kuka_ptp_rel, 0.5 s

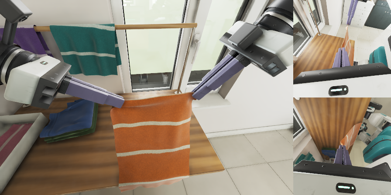R joints 125 58 -97 110 -47 79 -40, 383 -138 276, -1 51 -86, -100 -7 -4, 2. L joints 127 70 -105 132 -52 46 -4, 356 74 272, 19 -77 -61, -90 -39 21, 3. Torso joints 271. Base. Head 0 42. Camera 154 0 467, 74 0 -67, 0 -100 0

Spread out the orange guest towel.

R: PTP_REL {A1 -5.36, A2 -7.97, A3 -5.70, A4 -7.67, A5 -7.78, A6 -6.22, A7 -3.04}
R: GRIP(0.0)
L: PTP_REL {A1 -3.67, A2 -5.59, A3 -9.84, A4 -6.66, A5 -7.90, A6 -8.24, A7 9.66}
L: GRIP(0.0)
